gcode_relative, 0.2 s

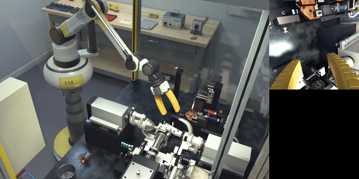R 694 458 255, 53 28 -80, 57 58 58, 64. Camera 1570 -62 1145, -76 27 -60, 32 95 2

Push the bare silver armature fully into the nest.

G91 G1 X-0.4 Y0.3 Z1.0 A0.0 B0.3 C-0.1 S74.5
